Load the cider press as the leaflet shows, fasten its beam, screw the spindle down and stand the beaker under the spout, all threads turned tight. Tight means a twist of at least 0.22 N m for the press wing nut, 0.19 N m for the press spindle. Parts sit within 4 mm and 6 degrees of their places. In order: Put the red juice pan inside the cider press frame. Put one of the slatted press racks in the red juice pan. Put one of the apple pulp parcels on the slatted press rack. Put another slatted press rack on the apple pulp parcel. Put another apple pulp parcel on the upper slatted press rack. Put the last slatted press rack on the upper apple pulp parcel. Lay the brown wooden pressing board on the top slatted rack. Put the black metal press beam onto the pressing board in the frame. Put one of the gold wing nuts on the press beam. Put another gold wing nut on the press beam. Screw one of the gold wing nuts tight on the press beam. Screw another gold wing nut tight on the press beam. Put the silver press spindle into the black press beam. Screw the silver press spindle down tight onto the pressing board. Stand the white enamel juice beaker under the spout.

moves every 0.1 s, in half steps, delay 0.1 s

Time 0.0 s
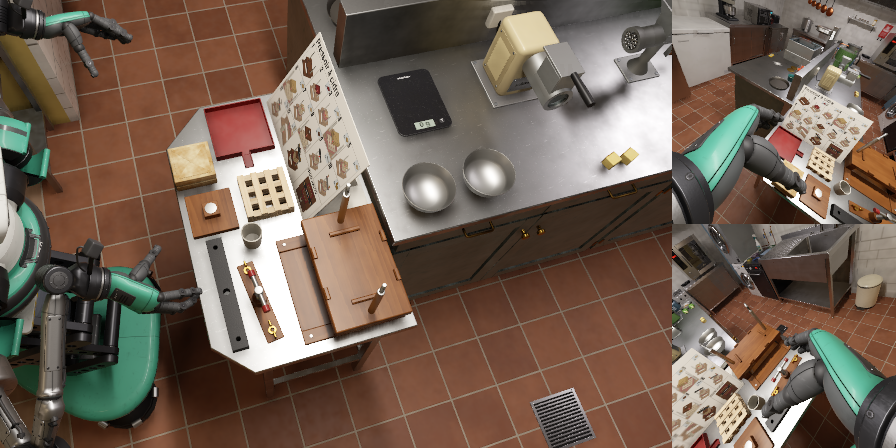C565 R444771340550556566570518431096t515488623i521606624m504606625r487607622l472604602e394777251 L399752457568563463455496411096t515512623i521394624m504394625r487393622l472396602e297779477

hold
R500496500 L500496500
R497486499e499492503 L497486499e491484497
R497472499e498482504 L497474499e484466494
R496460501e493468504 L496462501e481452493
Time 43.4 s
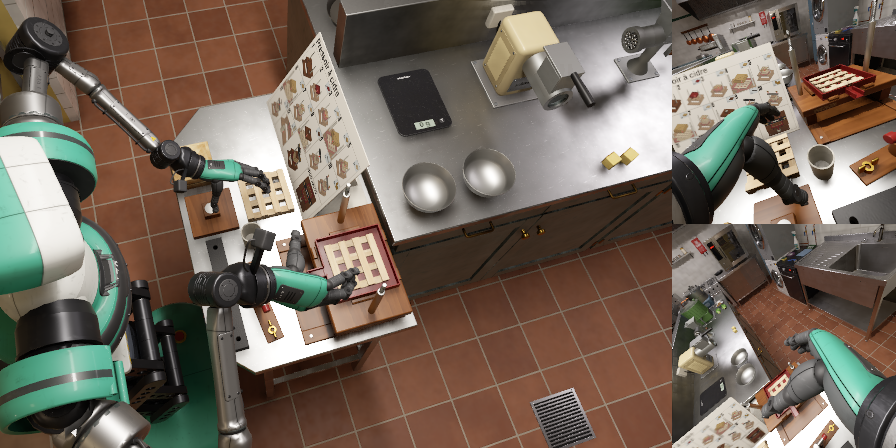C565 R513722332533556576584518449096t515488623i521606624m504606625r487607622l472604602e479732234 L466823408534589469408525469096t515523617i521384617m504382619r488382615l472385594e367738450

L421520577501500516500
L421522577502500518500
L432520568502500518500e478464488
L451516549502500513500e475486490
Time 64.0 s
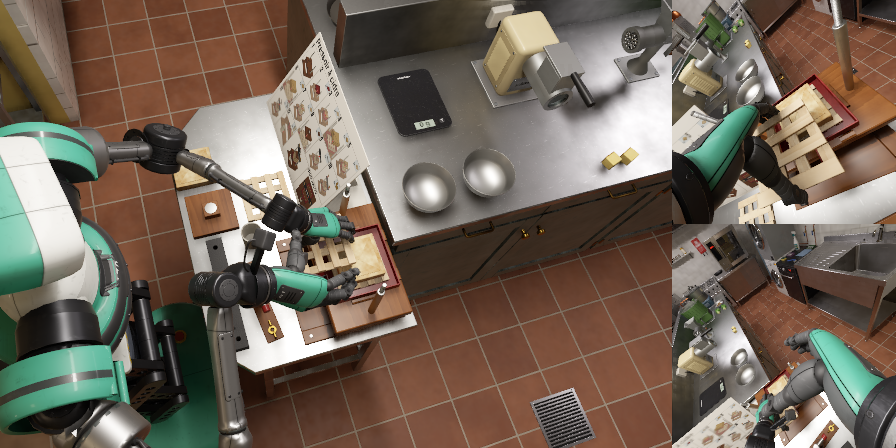C565 R513722332534556576584518449096t515488623i521606624m504606625r487607622l472604602e479732234 L521813372498600497404497471096t515523617i521382617m504382618r488382615l472392600e427780416

L585518488
L574524497499500498500t499499500i500510504m500506502r499502501
L554524503
L537520505
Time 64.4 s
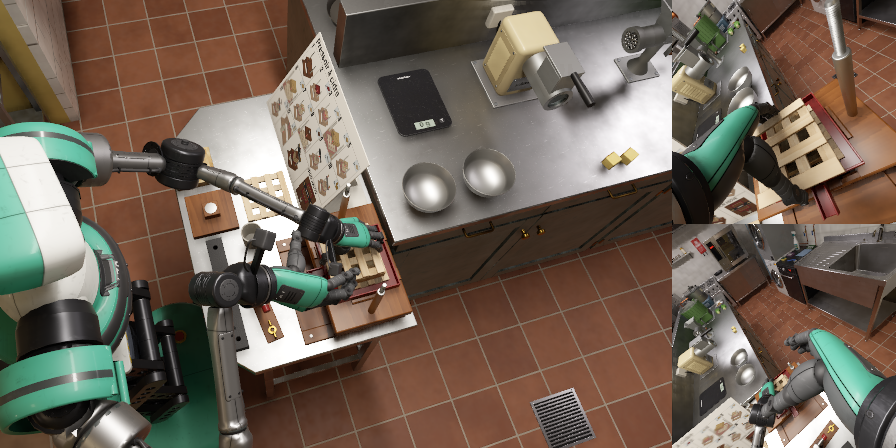C565 R514722332534556576584518449096t515488623i521606624m504606625r487607622l472604602e479732234 L537817369497600497404497471096t516523616i521382617m504382618r487382615l472392600e438776404

L519512504
L508506505
L502502503
hold
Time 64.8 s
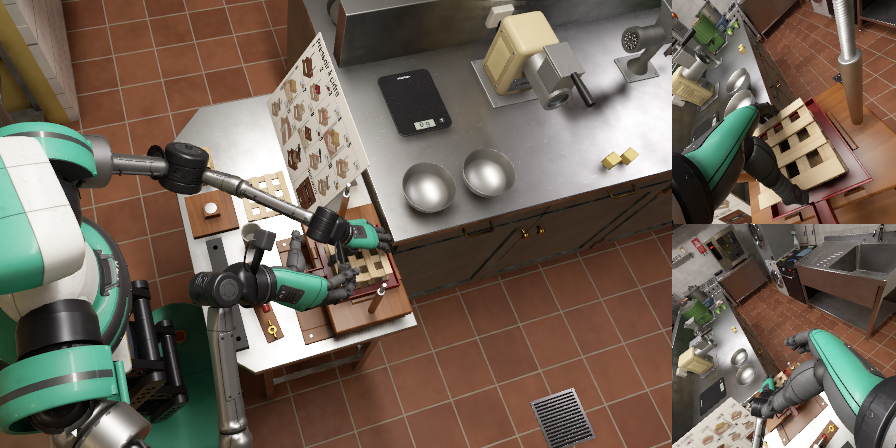C565 R513722332533556576584518449096t515488623i521606624m504606625r487607622l472604602e479732234 L541819369498600497404497471096t516524616i521383617m504383619r487382615l472392600e441774401

hold
hold
L500504500
L500508500502498499500t497498501i500509504r501502501
L500512500
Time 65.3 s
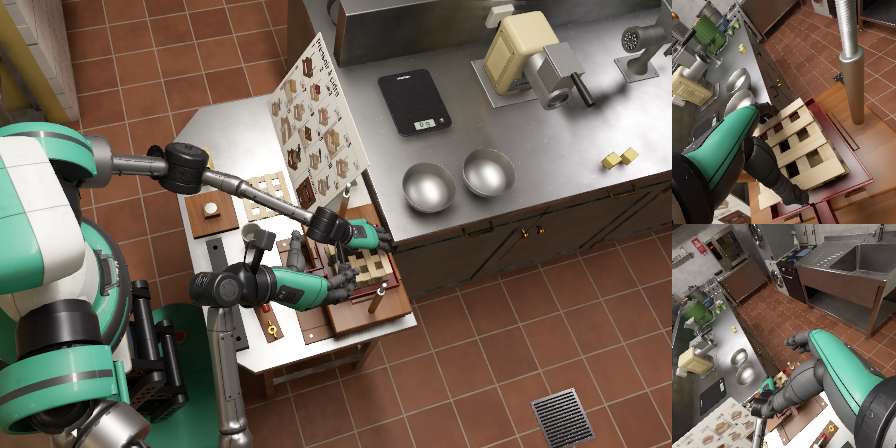C565 R513722332533556576584518449096t515488623i521606624m504606625r487607622l472604602e479732234 L541820369499600497404498471096t516524616i521383617m504383619r487382615l472391599e441774401

L500512500502500499500
L500512500
L499510498t499498501i500506503m500504501l500499499
Lt499499500i500502501m500501500r500501500l500499500
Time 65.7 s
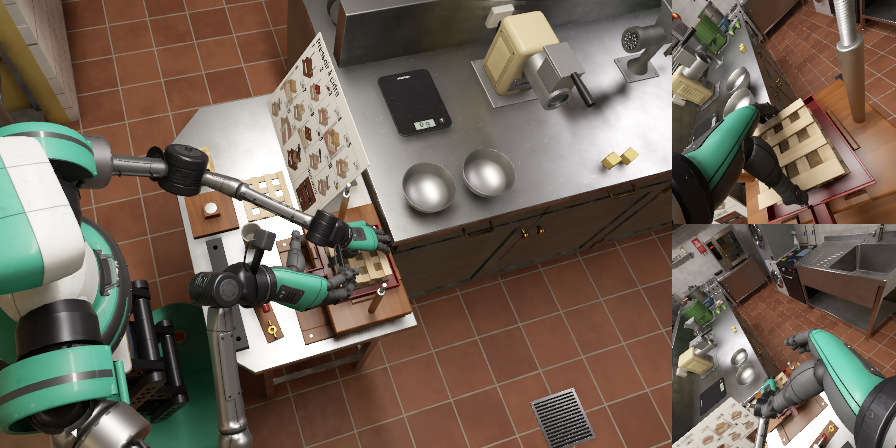C565 R513722332533556576584518449096t515488623i521606624m504606625r487607622l472604602e479732234 L541822369499600498405499470096t515524617i521383617m504383619r488382615l472391599e440775400

Lt499500500i500500499m500499500r500499500
Lt500501499i500499499m500499499r500499499l500498498
Lt501503498i500499498m500498498r500498498l500498498
Lt503504498i500498499m500498498r500498498l500497498
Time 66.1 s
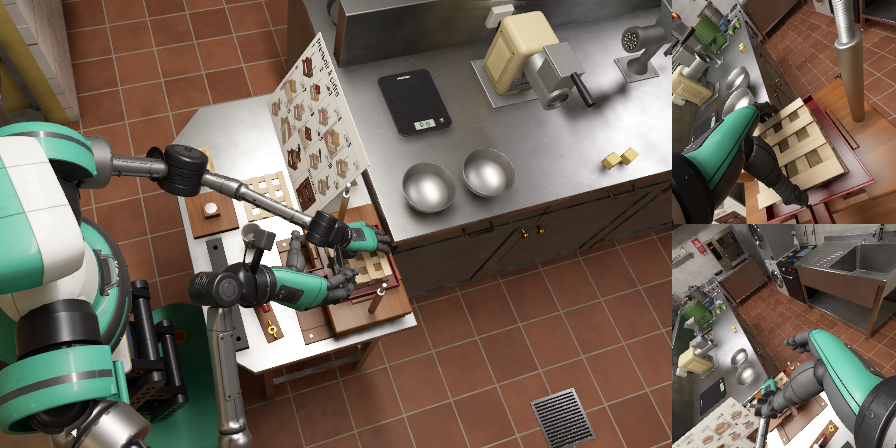C565 R513722332533556576584518449096t515488623i521606624m504606625r487607622l472604602e479732234 L541823369499600498405499470096t515525616i522381616m504381618r488381614l472391599e440775400

Lt499503498i500498499r500498498
Lt499501498r500498499l500498499
Lt498500499l500496497
Lt500499500i500501500l500495495
hold
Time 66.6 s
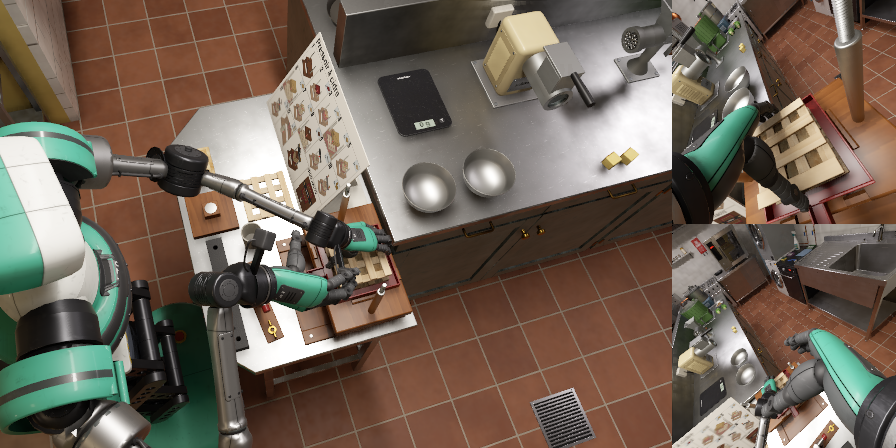C565 R513722332533556576584518449096t515488623i521606624m504606625r487607622l472604602e479732234 L541823369499600498405499470096t514528614i522379615m504379616r487378612l472386595e440775400

Ll499496496
Ll499497497
hold
L500496500
L500488500
L500480500e505488508
L498474501
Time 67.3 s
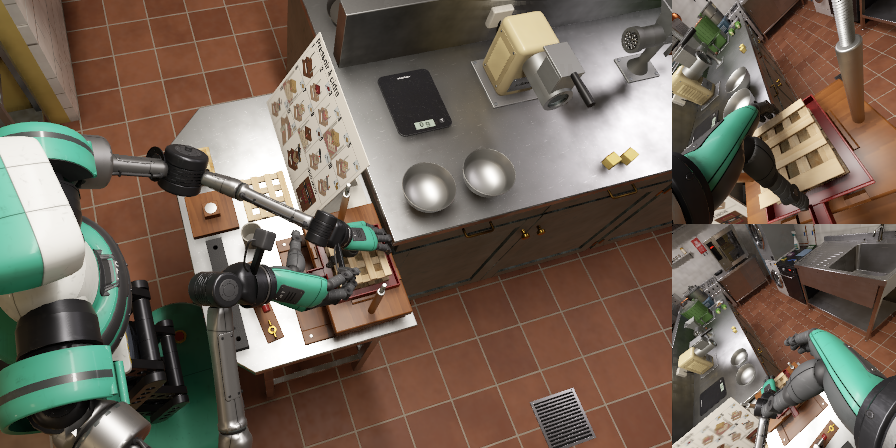C565 R513722332533556576584518449096t515488623i521606624m504606625r487607622l472604602e479732234 L541821369499600498405499470096t515527614i522380615m504379616r487378612l472385594e440775400

L498472501
L500476500
L491482501499500498500
L474490500497500495500
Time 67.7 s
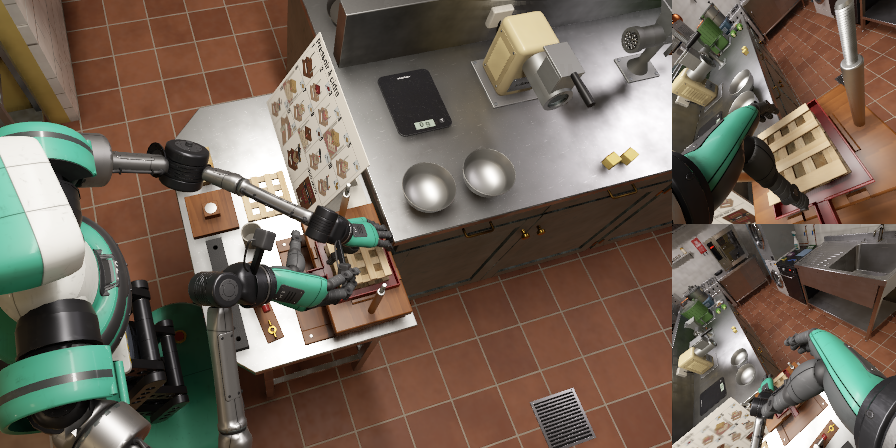C565 R513722332533556576584518449096t515488623i521606624m504606625r487607622l472604602e479732234 L541817370499600498405499470096t515527614i522380615m504379616r487378612l472385594e441773402

L449496507493500490500t500496503i499504503m500504503r500504503l499501501
L425498513489500483500t500497502i499501500m500501500
L404502522487500477500t500498501i500501501m500502501r500503502
L393506529485500474500t500499500r500502501l500499499
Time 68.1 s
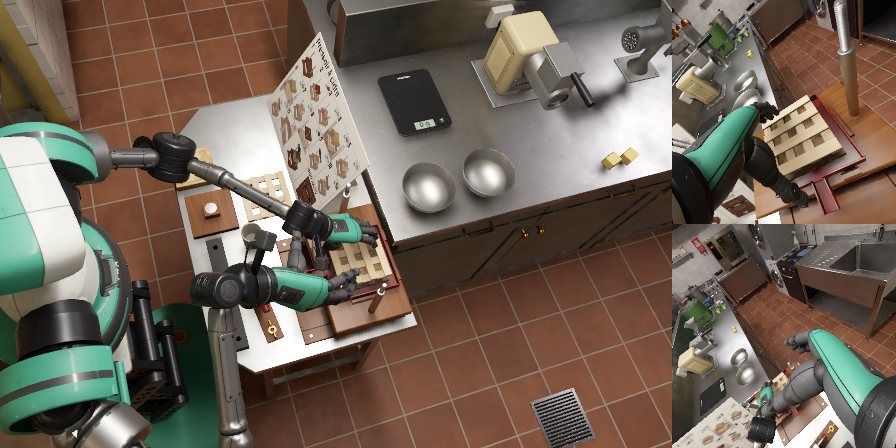C565 R514722332533556576584518449096t515488623i521606624m504606625r487607622l472604602e479732234 L530815371509599493405506470096t515525616i521382616m504381617r488381615l472387596e432779410

L391508538484502472500t500496502i500503502m500502501r500501500
L393510548484502475500t500499501i500500501m500499500e363504582
L398512557486502478500t500497502i500502501m500501501e362482578
L403512563487502480500t500501500e365464571
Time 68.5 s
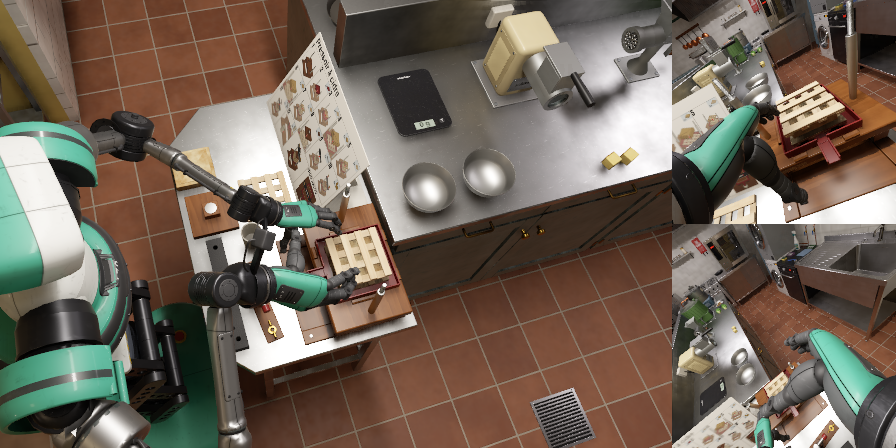C565 R513722332533556576584518450096t515488623i521606624m504606625r487607622l472604602e479732234 L509817379527595482407521469096t515522617i521382617m504381618r488382615l472387596e406785426

L406514568487502484500e371446562
L410516575490502488500e384428556
L417518578490502492500e401412550
L420520578492502495500
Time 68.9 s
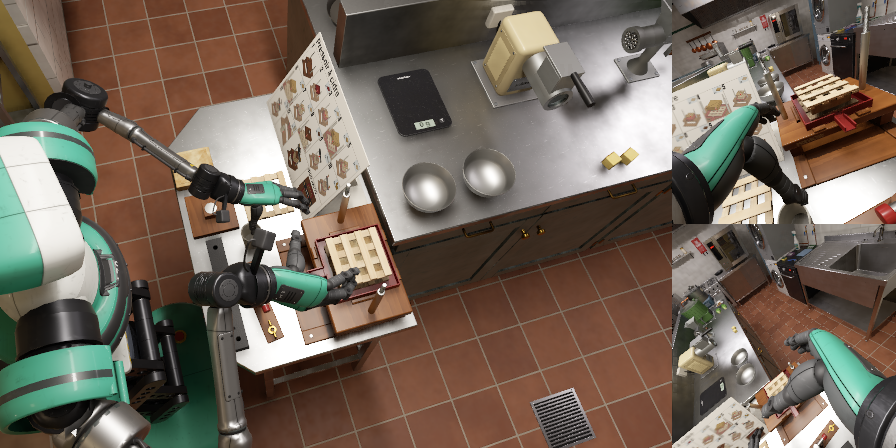C565 R513722332533556576584518450096t515488623i521606624m504606625r487607622l472604602e479732234 L491819393537589475410529468096t515523617i521384617m504383618r488382615l472387596e380775439

L421520580496502501500
L423522579496502505500
L428522576497502507500
L433524570498502508500
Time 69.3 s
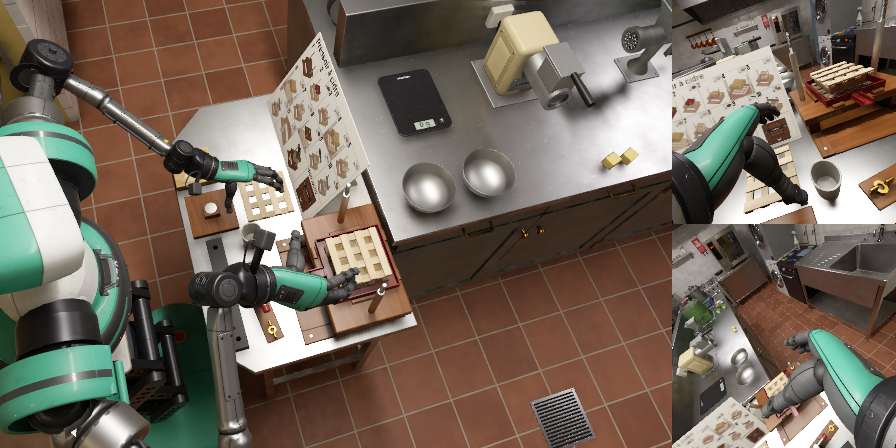C565 R513722332533556576584518449096t515488623i521606624m504606625r487607622l472604602e479732234 L475823409537588471409527468096t515523617i521384617m504383618r488382615l472387596e366754447

L433524563498504511500
Re502500499 L430526565500502514500e531392511
L424526571499500517500e512418500
L420528571500500519500e488446493
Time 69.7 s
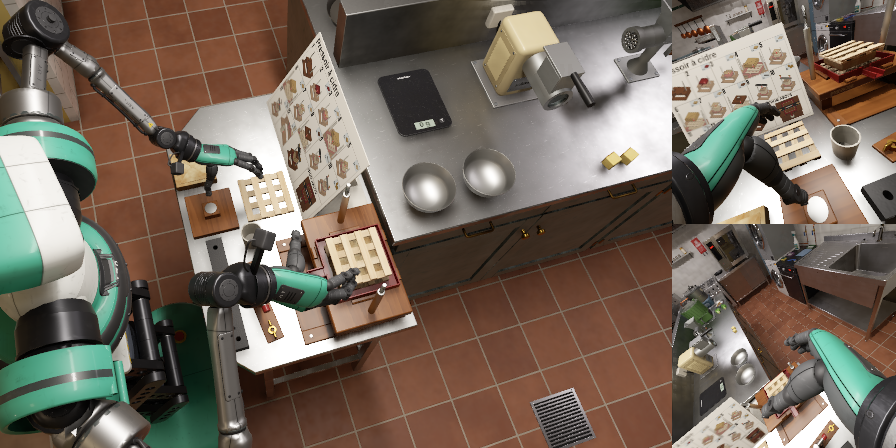C565 R514722332533556576584518449096t515488623i521606624m504606625r487607622l472604602e479732234 L461828422529591471407520469096t515523617i521384617m504383618r488382615l472387596e370731451

L418532565500500519500e475472490
L439522549502500513500e465494490
L462512530501498509500e460510490
L473512517502500506500e463518491
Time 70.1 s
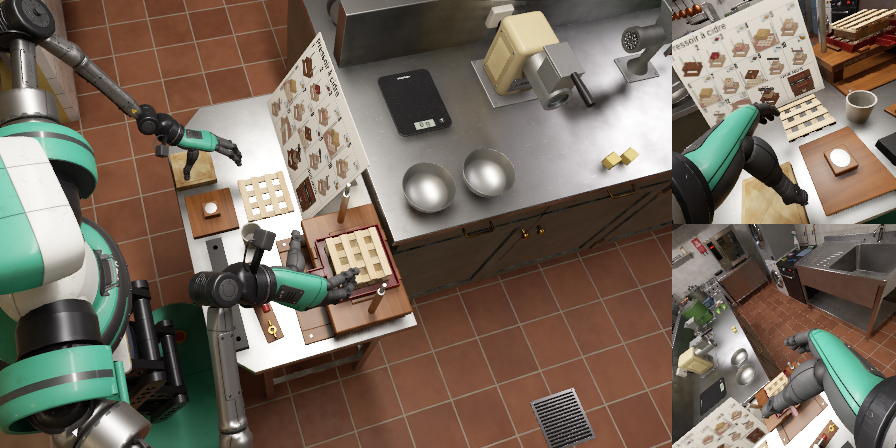C565 R513722332533556576584518449096t515488623i521606624m504606625r487607622l472604602e480733235 L446834434519594471405510470096t515523617i521384617m504383618r488382615l472387596e365724449

L477510515501500504500e461516492
L475512516502500506500
L475510516500500507500
L470510517
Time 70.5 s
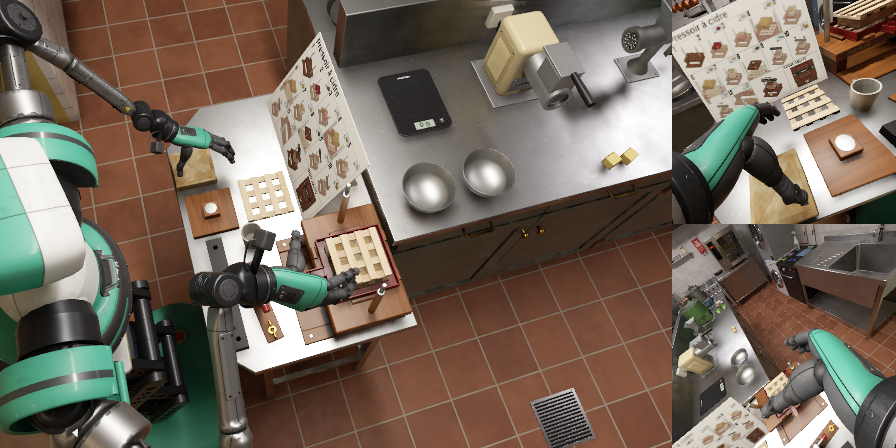C565 R513722332533556576584518449096t515488623i521606624m504606625r487607622l472604602e480733235 L441836437516595472405507469096t515523617i521384617m504383618r488382615l472387596e358727447

L475510516499500503500
L474514512498500504500
Re494484494 L475508514498500504500e451534479
L475512514498502504500e456534481
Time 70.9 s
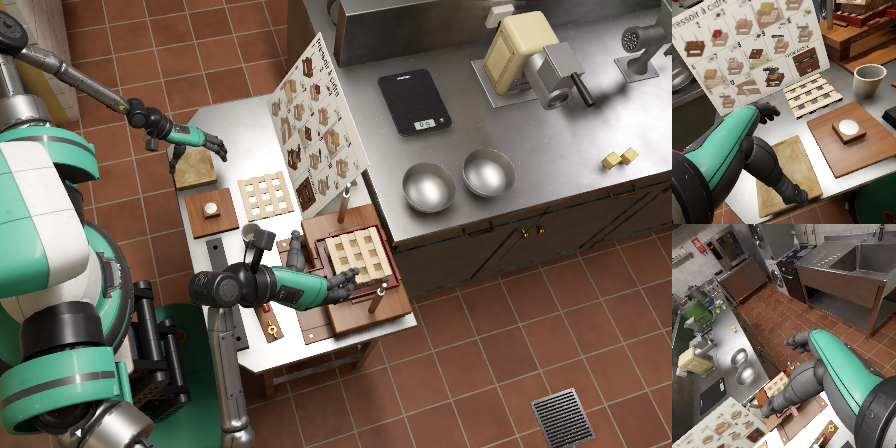C565 R513722332533556576584518449096t515488623i521606624m504606625r487607622l472604602e480735236 L437838439512595472405503469096t515523617i521384617m504383618r488382615l472387596e351731444

L476512511499502503500e471526485
L475516509501500504500
L484510508
L493504504
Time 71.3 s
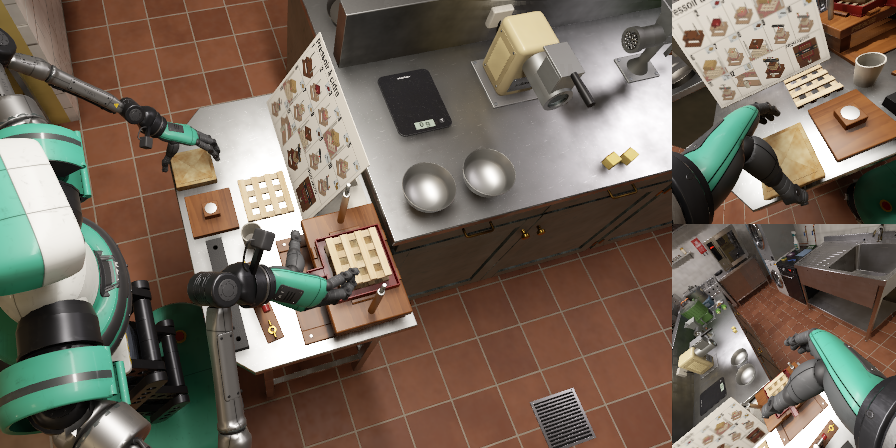C565 R513722332534556576584518449096t515488623i521606624m504606625r487607622l472604602e480733235 L431841442509595471405500469096t515523617i521384617m504383618r488382615l472387596e345736441

hold
hold
hold
L501508502
L502520503500502500500
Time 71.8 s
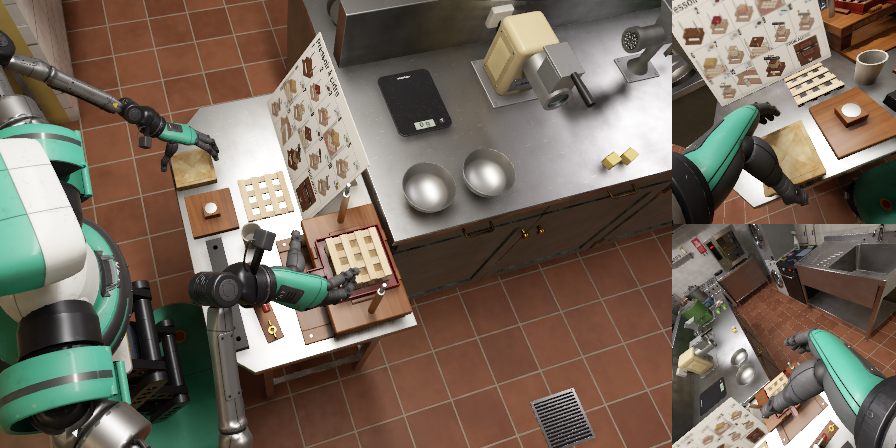C565 R513722332533556576584518449096t515488623i521606624m504606625r487607622l472604602e480733235 L430841442509595472405500469096t515523617i521384617m504383618r488382615l472387596e344736440

L502530503
L501534502e510522505
L499532503e513520506
L498528501e509518503
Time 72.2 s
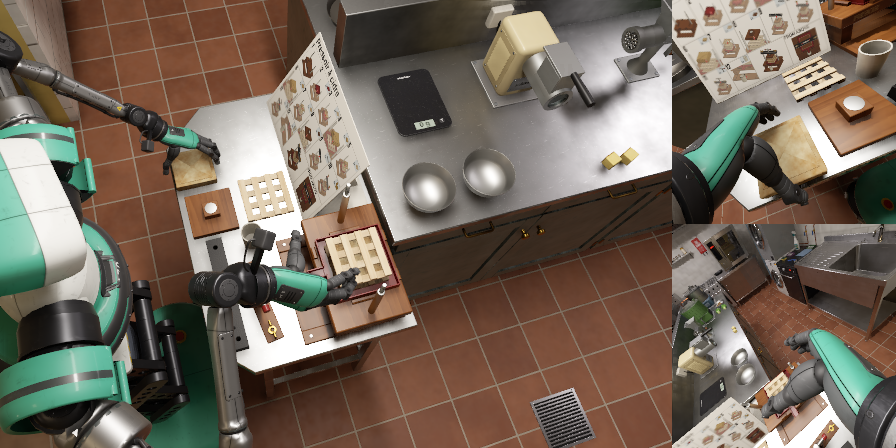C565 R513722332533556576584518449096t515488623i521606624m504606625r487607622l472604602e480733235 L431847443509595471405500470096t515523617i521384617m504383618r488382615l472387596e346740441

L500518500e514508507
L500514500e515500509
Le512498507
hold
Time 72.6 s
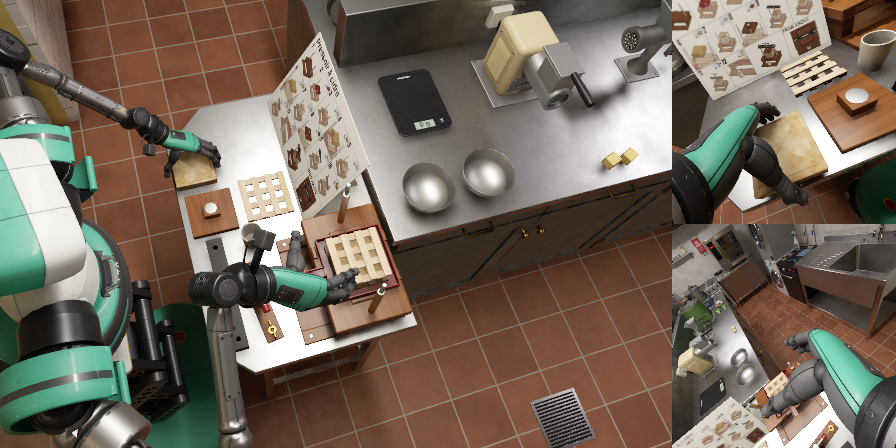C565 R513722332533556576584518449096t515488623i521606624m504606625r487607622l472604602e480733235 L431851443509595471405500470096t515523617i521384617m504383618r488382615l472387596e348742442

hold
Lt500498501i500501501m500502502r500502502l500509506
Lt500495502i500503502m500504503r500504503l500511508
Lt500495502m500505503r500504503
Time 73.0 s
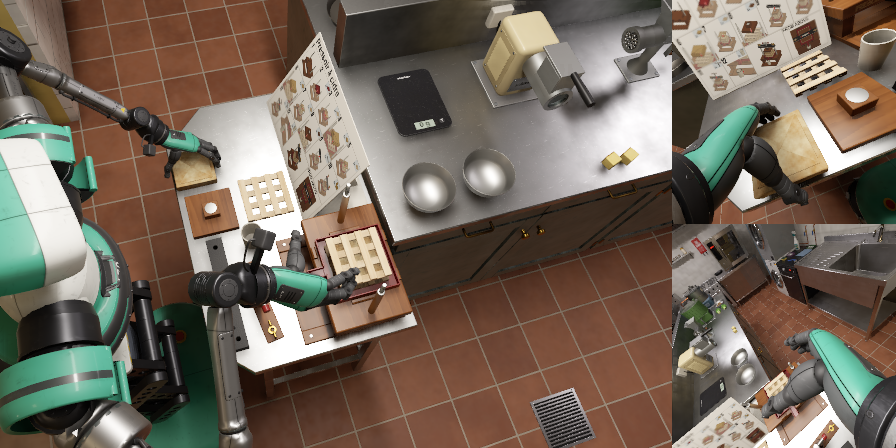C565 R513722332533556576584518449096t515488623i521606624m504606625r487607622l472604602e480733235 L430851443509595472405500470096t515522618i521384618m504383619r488383616l473393600e349742443

L499500498t500496502i500504503m500505503r500505503l499501501
Lm500505503r500505503
Li500504503m500505503r500505503
Lt500497502i500505503m500505502r500505502
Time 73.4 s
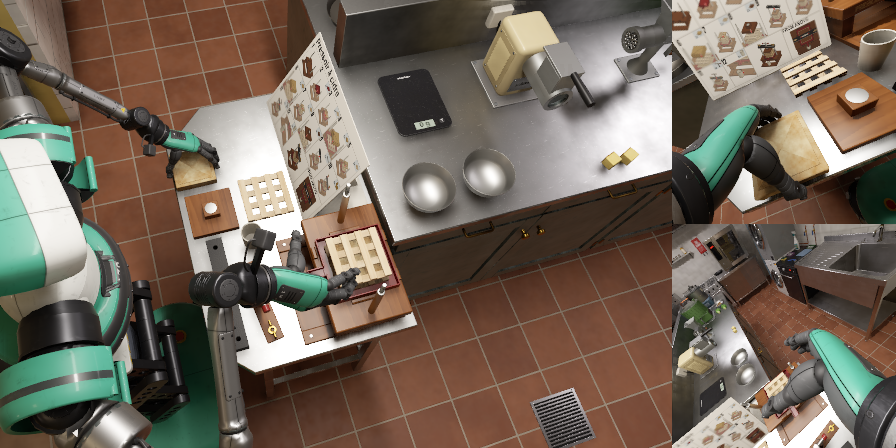C565 R513722332533556576584518449096t515488623i521606624m504606625r487607622l472604602e480733235 L431851443509596472405500470096t515517620i521388621m504390623r488389620l472395602e349742443

Lt500496502i500506503m500505501r500506501
Lt500496503i500507503m499500500r500506501
Li500501501r500499500
Lt500488503i500506502m500503501r500503501
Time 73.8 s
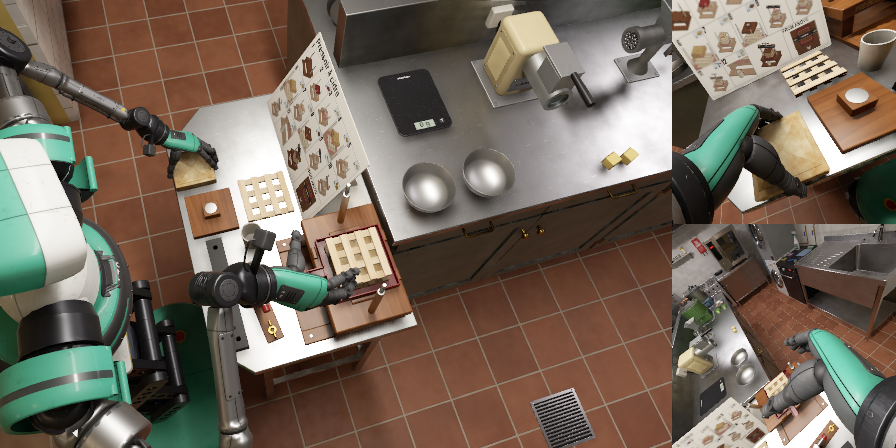C565 R513722332533556576584518449096t515488623i521606624m504606625r487607622l472604602e480733235 L431851443509595472405500470096t515516621i521392623m504393624r488394621l472395602e349742443

Lt500475504i499511503m500507501r500504501l500501501
Lt501466504i499517504m500510501r500506502
Lt500468505
Lt500470506
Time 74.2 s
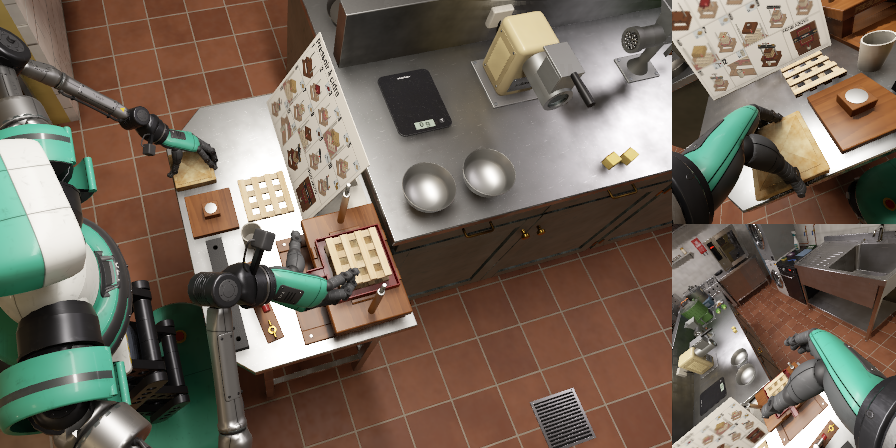C565 R513722332533556576584518449096t515488623i521606624m504606625r487607622l472604602e480733235 L430851443509595471404500470096t515514619i521393624m504393625r487393621l472396602e349742443

L500500500t499477507i499513504m501507501r500504501
L500496500t499483506i500509503m501505501r500503501
L500488500t499488504i500506502m501504500l500499500
L502480499t499486502m500503500
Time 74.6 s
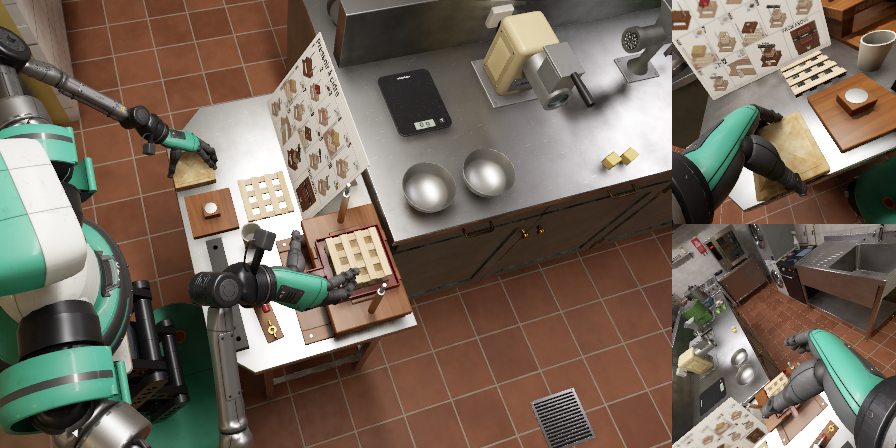C565 R514723332533556576584518449096t515488623i521606624m504606625r487607622l472604602e480733235 L430851443508595471404499470096t515514622i521394624m504394625r487394622l472396603e349741443

L502474499t500484503i500506502
L502476499t500484503i500508502m500504501l500502501
L500482500t499483503m500505501r501503501
L500490500t499481504i500509503
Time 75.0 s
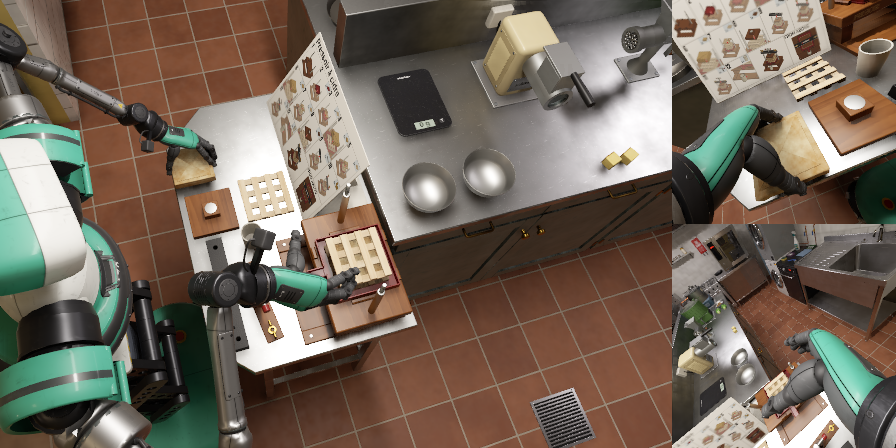C565 R513722332533556576584518449096t515488623i521606624m504606625r487607622l472604602e480733235 L431846443509595471405500470096t515514622i521394624m504393625r487393622l472397603e348738443

Lt499480504m501505501
Lt499478504i500509503
Lt499476504i499510503
L508494497t499475504m500506501
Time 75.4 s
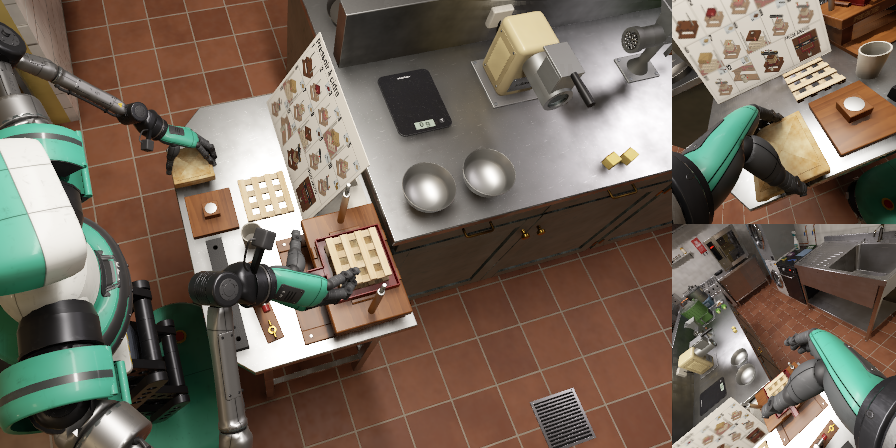C565 R513722332533556576584518449096t515488623i521606624m504606625r487607622l472604602e480733235 L430846443509595471405500470096t515514622i521394624m504394625r488394622l472398604e348737443

L522488493t498474503i499512503m500506500r501503500
L535482487
L537482483t498473503i500514503m500508500r501505501
L537484483t497474503i500517504m501511501l500502501
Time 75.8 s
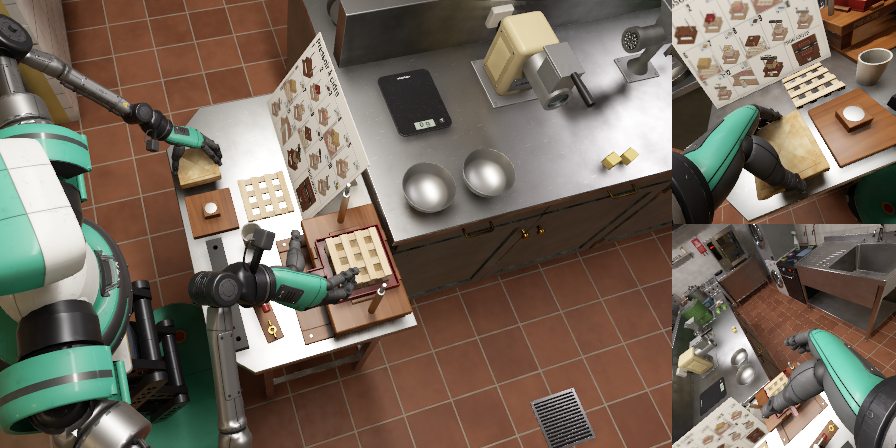C565 R513722332534556576584518449096t515488623i521606624m504606625r487607622l472604602e480733235 L435843441509595471405500470096t516511623i521392623m504392624r488392621l472397603e352735445

L534484483t497473503i500518505
L534484483502502499500t496471503i500518505
L536482482t496470503l501500500
L540480477
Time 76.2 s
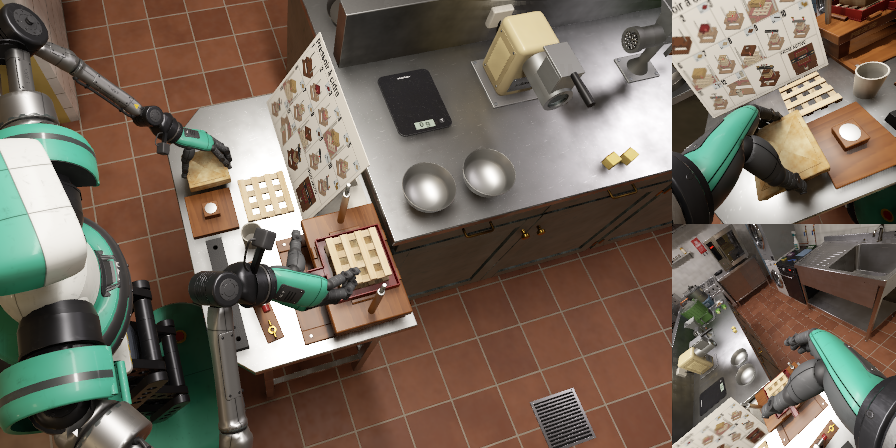C565 R513722332534556576584518449096t515488623i521606624m504606625r487607622l472604602e480733235 L442841438509595472404500470096t516512623i521393624m504393625r488393622l472398604e360731448

L542478473e529494508
L543478474
L549472468
L562466452e523514506
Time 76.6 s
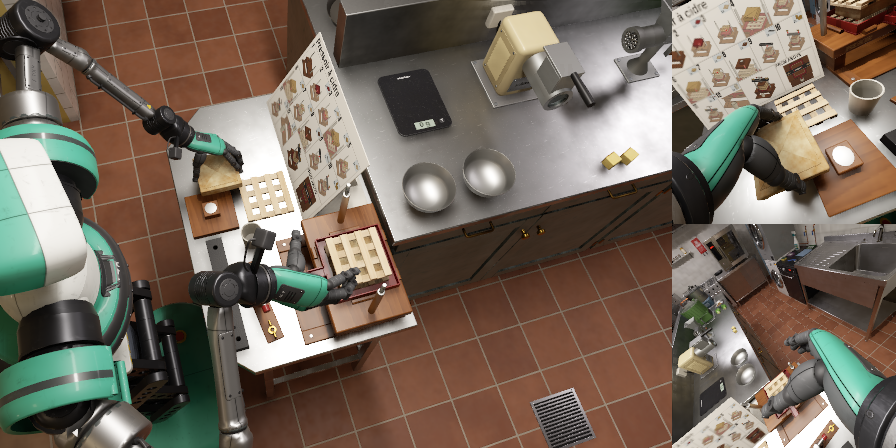C565 R513722332534556576584518449096t515488623i521606624m504606625r487607622l472604602e480733235 L450837433509596472404500470096t515512623i521393624m504393624r488393621l473397603e366730449

L579456439
L582452432
L577452431
L576452429
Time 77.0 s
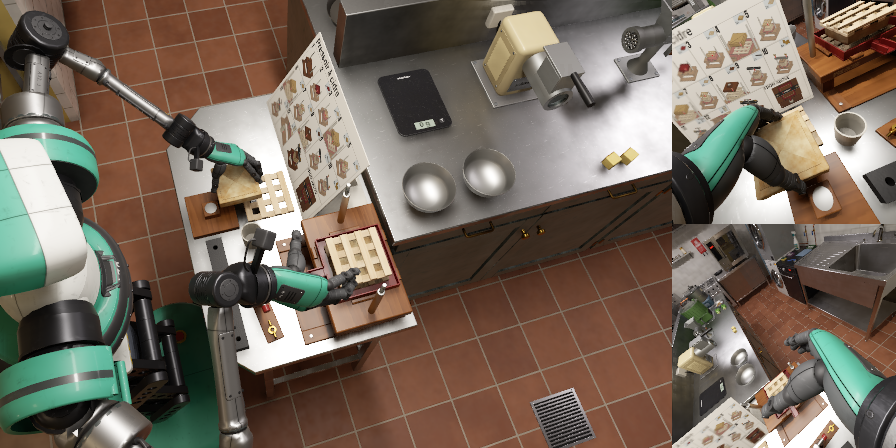C565 R514722332533556576584518449096t515488623i521606624m504606625r487607622l472604602e480733235 L465830421508596472405500470096t515512623i521393624m504393624r488393621l473397603e368738450

L575452425
L574454423t498471503r501506502l499502501
L576456422
L577458421
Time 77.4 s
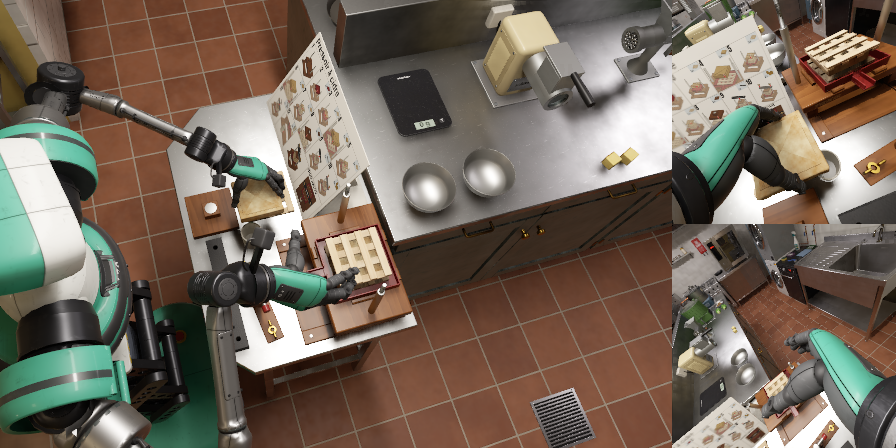C565 R513722332534556576584518449096t515488623i521606624m504606625r487607622l472604602e480733235 L480821406509596472404500471096t515512623i521393624m504393624r488393622l472397603e371767444

L579462423
L580464424
L582468428501500497500
L587472432
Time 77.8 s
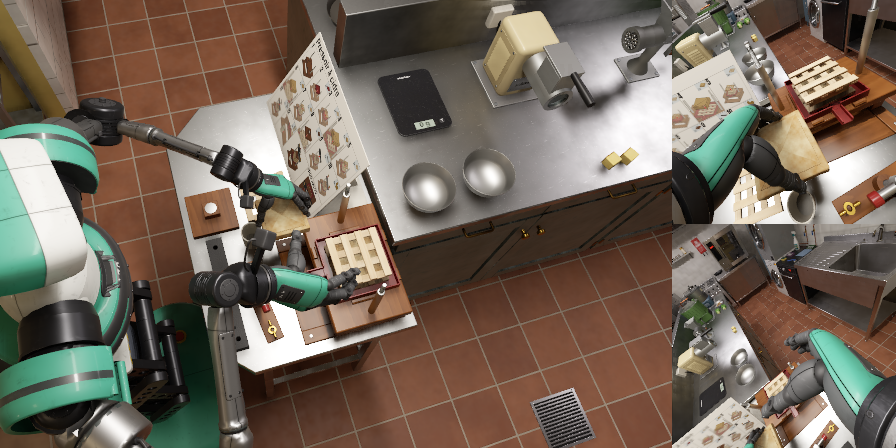C565 R514722332534556576584518449096t515488623i521606624m504606625r487607622l472604602e480733235 L496814390509596472404500471096t515512623i521393624m504393625r488393622l472398603e390783434

L590478437
L595482441e601502446
L597488447
L599492454
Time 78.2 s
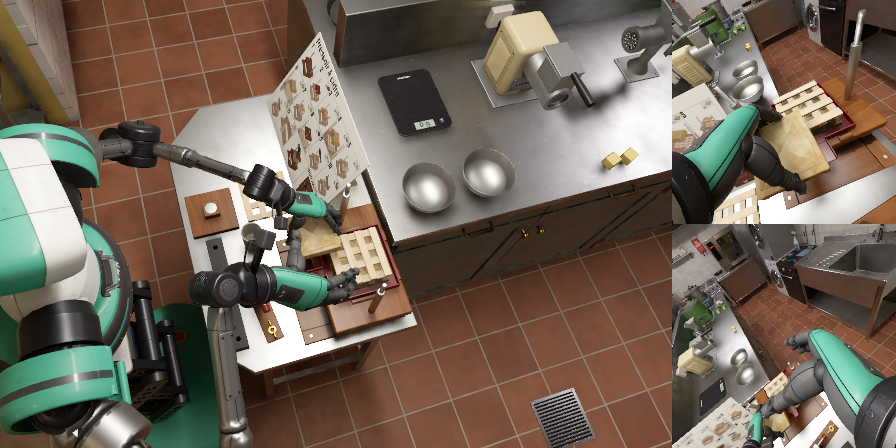C565 R514722332534556576584518449096t515488623i521606624m504606625r487607622l472604602e480733235 L515810377509596472404501472096t515512623i521393624m504393625r488393622l472398603e411787423

L595498462
L589502471
L575506480501500497500
L557506489m500511502
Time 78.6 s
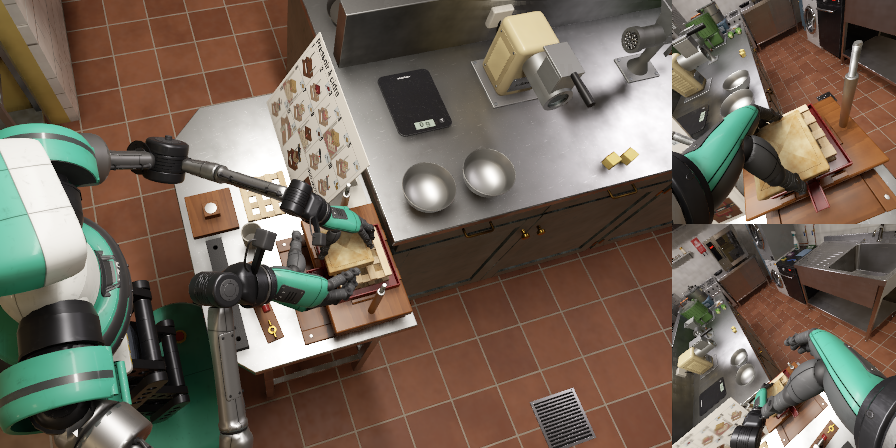C565 R514722332534556576584518449096t515488623i521606624m504606625r487607622l472604602e480733235 L534810369509596473404501472096t515512623i521393624m504393625r488393622l472398603e428784411

L537506495
L519504500
L508502502
hold
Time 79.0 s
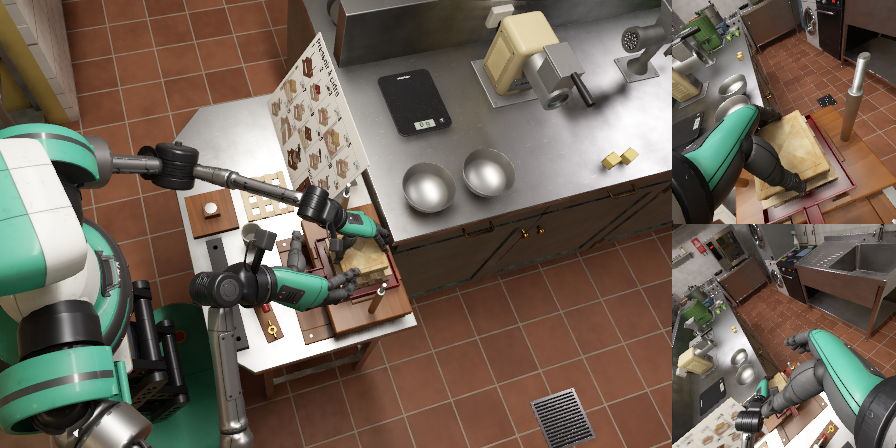C565 R514722332533556576584518449096t515488623i521606624m504606625r487607622l472604602e480733235 L541812368509596473404502472096t515512623i521393624m504393625r488393622l472398604e434781406

hold
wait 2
L499502503502500503500
L499506503503500505500
L498510501503500505500
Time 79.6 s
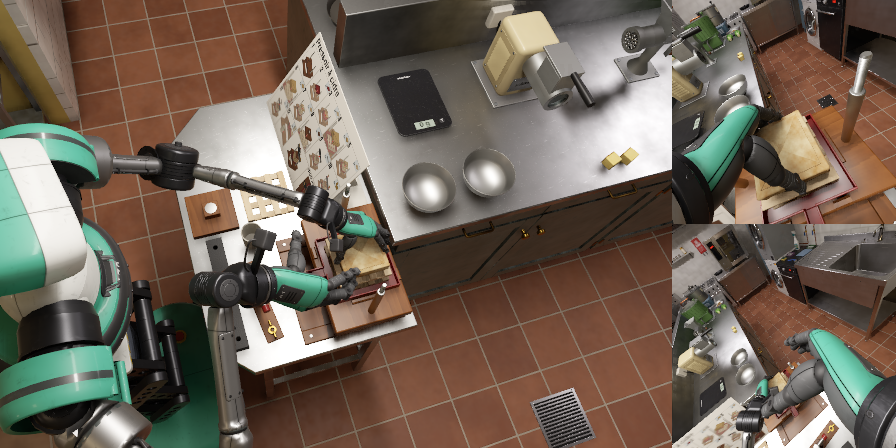C565 R514722332533556576584518449096t515488623i521606624m504606625r487607622l472604602e480733235 L541812368509596473404501472096t515512623i521393624m504393625r488393622l472398603e435781405

L498510501505500504500
L498510501
L500508500t497479503i500513503m500508501r500504501l500501500
L499506498t499493502i500504502m500503501r500501500
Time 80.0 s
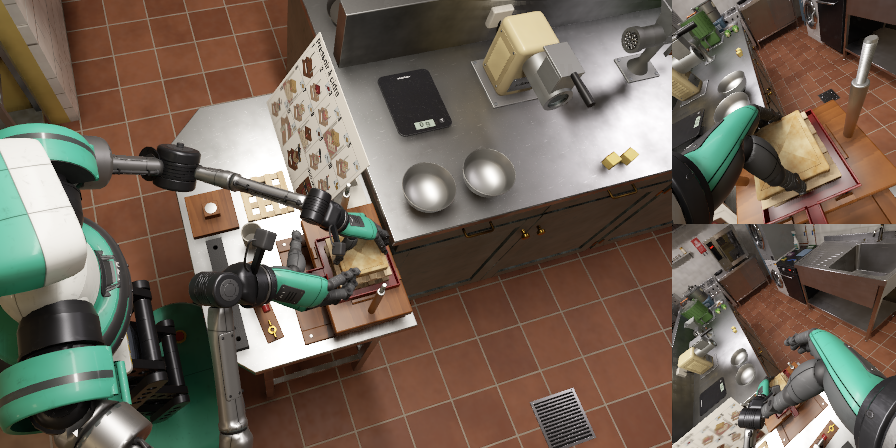C565 R514722332533556576584518449096t515488623i521606624m504606625r487607622l472604602e480733235 L541815369506597476404499472096t515512623i521393624m504393625r488393622l472398603e436780404

Lt500501500i500499500m500499500r500499500l500499500
Lt500501500i500498499m500498499r500498499
Li500498499r500497499l500498499
Lt500500499i500498498m500497498r500497498
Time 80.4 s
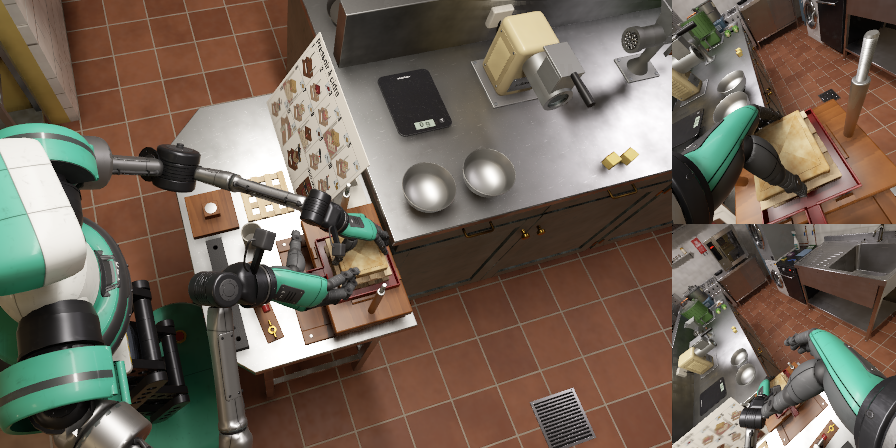C565 R513722332533556576584518449096t515488623i521606624m504606625r487607622l472604602e480733235 L541816368507597476404500472096t515516622i521392623m504392625r488392622l472397603e435780404

Lt500503499i500495497m500495497r500495497l500494496
Lt500509495i500492495m500493495r500493495l500492494
Lt500507496i500494496m500496497r500496497
Li500499499m500499499l500496497
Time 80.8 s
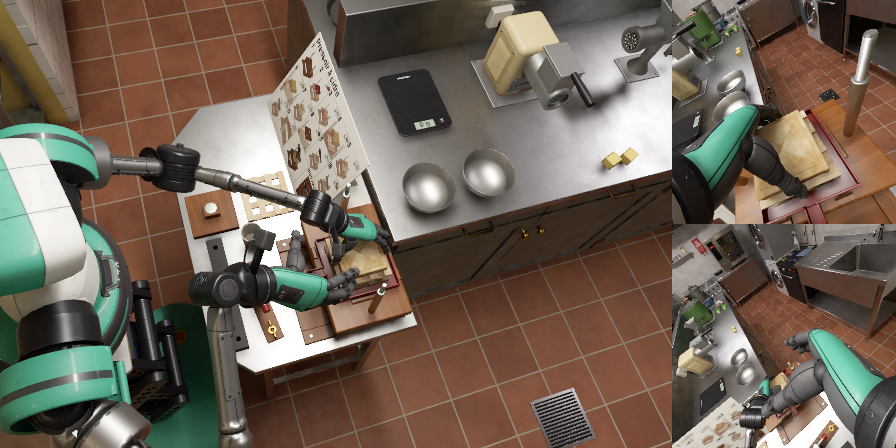C565 R513722332533556576584518449096t515488623i521606624m504606625r487607622l472604602e480733235 L541816368506597476404499472096t515519620i521387620m504387621r488387618l472393600e435780404

Lt500499500i500502501l499497497
hold
Lt500498501l499497498
hold
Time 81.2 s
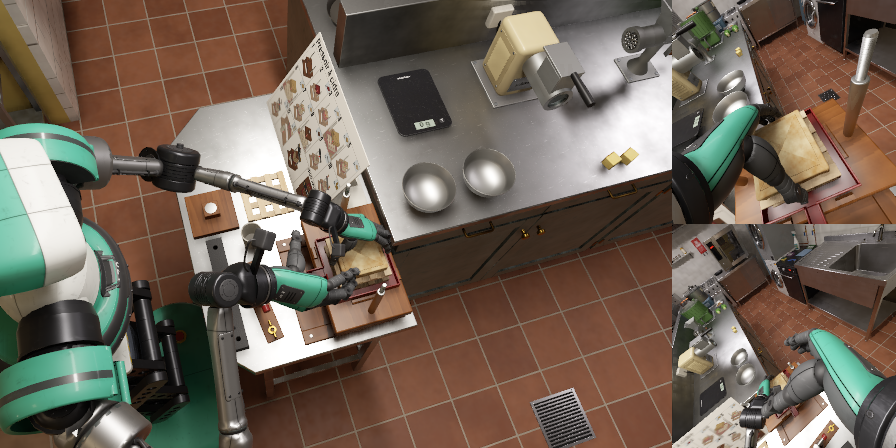C565 R513722332533556576584518449096t515488623i521606624m504606625r487607622l472604602e480733235 L541816368506597476404499472096t515521618i521386619m504386620r488385617l473391599e435780404

hold
L500486500
L500474500
L500466500
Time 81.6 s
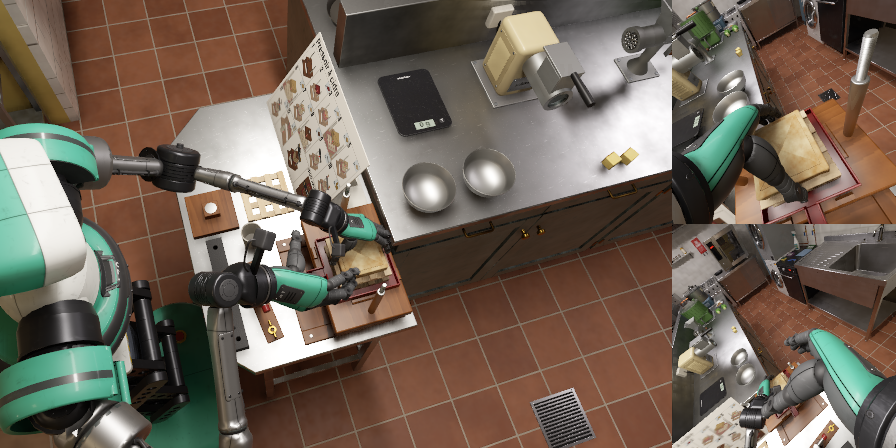C565 R513722332533556576584518449096t515488623i521606624m504606625r487607622l472604602e480733235 L541815368506597476404499472096t515520619i521386619m504386620r488385617l472388597e436780404

L498468501
L498464501
L500464500
L500476500
